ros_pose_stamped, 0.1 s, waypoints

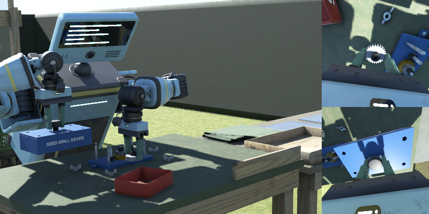R 386 -274 179, -1 1 -100, 0 -100 -1, 35. L 509 -44 54, 0 0 -100, -100 1 0, 52. Base. Camera 1896 -1136 490, -74 65 -15, 66 75 -2
right_pose: {position: {x: 0.3865, y: -0.2736, z: 0.1792}, orientation: {x: -1.000, y: 0.002, z: 0.006, w: 0.007}}
right_gripper: {position: 0.0351}
left_pose: {position: {x: 0.5086, y: -0.0442, z: 0.0543}, orientation: {x: -0.705, y: 0.709, z: 0.000, w: 0.003}}
left_gripper: {position: 0.0522}
base: {forward: 0.0000, left: 0.0000, turn_left: 0.000}

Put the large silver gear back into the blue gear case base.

right_pose: {position: {x: 0.3851, y: -0.2730, z: 0.1820}, orientation: {x: -1.000, y: 0.002, z: 0.007, w: 0.006}}
right_gripper: {position: 0.0252}
left_pose: {position: {x: 0.4928, y: -0.0444, z: 0.0932}, orientation: {x: -0.706, y: 0.708, z: -0.003, w: 0.000}}
left_gripper: {position: 0.0422}
base: {forward: 0.0001, left: -0.0002, turn_left: 0.000}
